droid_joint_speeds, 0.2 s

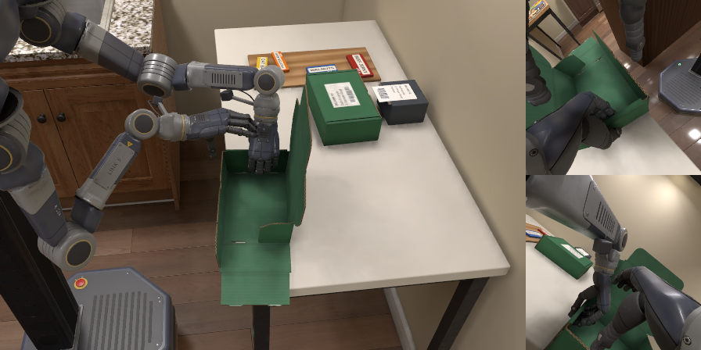R joints -5 11 -40 109 -38 -58 41, 506 17 151, 59 7 -81, 80 13 59, 96, tips 17 -25 118, 21 94 126, 4 94 125, -13 95 122, -28 95 107. L joints -1 57 -29 42 48 -94 -74, 552 47 32, -7 25 -97, 14 96 23, 4, tips 16 -37 123, 21 -56 124, 4 -57 124, -13 -57 121, -27 -57 109. Torso joints 655. Base. Camera 456 -930 973, 9 70 -71, 99 -12 0

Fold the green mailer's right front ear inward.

[0.51, 0.48, 0.36, 0.26, 2.13, -0.81, -1.59, 0.13, -0.005, 0.045, 0.008, 0.000, 0.000, 0.000, 0.000, 0.000, 0.000, 0.000, 0.000, 0.000, 0.000, 0.000, 0.000, 0.00, -0.01, 0.00, -0.05, 0.00, 0.04, -0.03, 1.00, 0.000, 0.000, 0.000, 0.000, 0.000, 0.000, 0.000, 0.000, 0.000, 0.000, 0.000, 0.000, 0.000, 0.000, 0.000, 0.000, 0.000, 0.000, 0.00]
